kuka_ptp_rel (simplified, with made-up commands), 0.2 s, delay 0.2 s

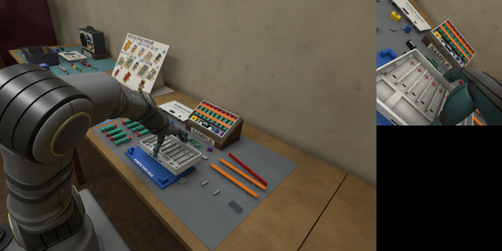R joints -87 -24 -63 134 -64 37 67, 420 88 68, 0 -1 -100, 100 0 0, 81, tips 12 -20 98, 18 97 100, 4 96 101. Torso joints 469. Base. Camera 52 -359 508, 60 61 -52, 73 -68 6

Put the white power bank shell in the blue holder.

PTP_REL {A1 -0.24, A2 0.70, A3 -0.09, A4 0.04, A5 0.05, A6 -0.49, A7 0.53}
SET_thumb({thumb_x 1.3, thumb_y -0.3, thumb_z 0.1})
